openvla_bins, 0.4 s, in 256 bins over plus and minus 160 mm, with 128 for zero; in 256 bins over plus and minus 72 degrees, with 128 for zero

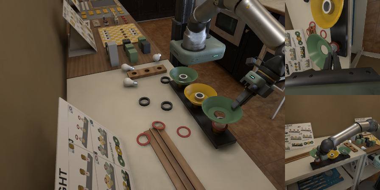R 332 37 659, -54 74 40, 79 27 56, 4. Base. Camera 1424, -3 -76 -65

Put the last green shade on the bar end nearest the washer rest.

138 135 133 128 129 127 0 128 128 128
